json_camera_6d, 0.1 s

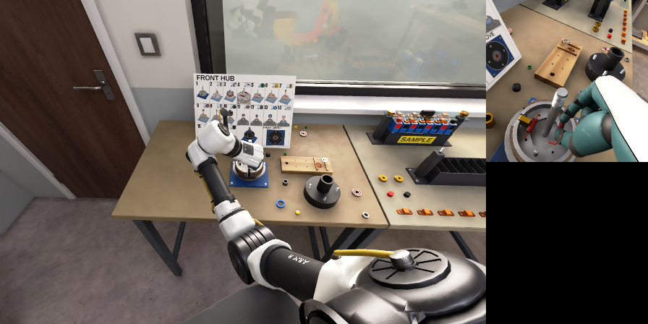R 28 -4 762, 0 39 92, 100 1 0, 2, tips 15 34 124, 16 57 126, 6 44 67, -10 41 60, -22 40 55. Base. Head -27 46. Camera 653, 0 -69 -73
{"arm": {"position": [0.028, -0.004, 0.762], "rotation": [0.006, -0.920, 0.392, 1.000, 0.007, 0.000], "gripper": 0.002, "thumb": [0.015, 0.034, 0.124], "index": [0.016, 0.057, 0.126], "middle": [0.006, 0.044, 0.067], "ring": [-0.010, 0.041, 0.060], "little": [-0.022, 0.040, 0.055]}, "base": [0.000, 0.000, 0.000], "head": [-0.472, 0.804]}

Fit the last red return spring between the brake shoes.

{"arm": {"position": [0.052, -0.012, 0.763], "rotation": [0.015, -0.908, 0.419, 1.000, 0.013, -0.006], "gripper": 0.000, "thumb": [0.015, 0.039, 0.123], "index": [0.016, 0.053, 0.125], "middle": [0.006, 0.044, 0.068], "ring": [-0.010, 0.042, 0.060], "little": [-0.021, 0.040, 0.055]}, "base": [0.000, 0.000, 0.000], "head": [-0.472, 0.804]}
